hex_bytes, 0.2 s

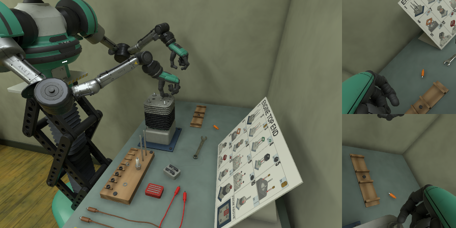R -5 371 812, 8 100 0, 91 -7 42, 6, tips 17 30 107, 19 58 108, 6 45 64, -11 43 57, -22 41 52. L 40 309 1010, 0 100 0, -89 0 45, 10, tips 18 -29 106, 17 -64 108, 6 -43 74, -10 -40 66, -22 -39 59. Base. Camera 582, -1 49 87, 100 1 0

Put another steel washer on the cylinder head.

800800800800800800DC47FF7D17FC7F4828802800800800800800800800800800800800800800800800E55800800800800800800800800800800800800800800800800800800
